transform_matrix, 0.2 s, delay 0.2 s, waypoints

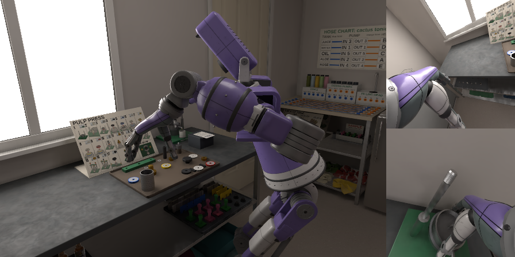R 562 -626 91, 0 0 -100, 49 -87 0, 96, tips 15 -9 124, 21 103 125, 4 103 126, -13 103 122. L 329 452 321, 0 0 -100, -100 -9 0, 96, tips 15 12 123, 21 -106 124, 4 -106 125, -13 -107 122. Base. Camera 80 1129 611, 19 -94 -29, -98 -18 -3
right matrix: 0.874 0.486 0.002 0.562 0.486 -0.874 0.004 -0.626 0.003 -0.002 -1.000 0.091; gripper: 0.096; thumb: 0.015 -0.009 0.124; index: 0.021 0.103 0.125; middle: 0.004 0.103 0.126; ring: -0.013 0.103 0.122
left matrix: 0.086 -0.996 -0.001 0.329 -0.996 -0.086 -0.001 0.452 0.001 0.001 -1.000 0.321; gripper: 0.096; thumb: 0.015 0.012 0.123; index: 0.021 -0.106 0.124; middle: 0.004 -0.106 0.125; ring: -0.013 -0.107 0.122
base: 0.000 0.000 0.000

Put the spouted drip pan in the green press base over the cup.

right matrix: 0.879 0.477 -0.004 0.562 0.477 -0.879 -0.001 -0.626 -0.005 -0.001 -1.000 0.125; thumb: 0.016 -0.009 0.124; middle: 0.004 0.103 0.125; ring: -0.013 0.104 0.122
left matrix: 0.086 -0.996 0.000 0.329 -0.996 -0.086 -0.001 0.452 0.001 0.001 -1.000 0.321
base: -0.001 0.000 0.000
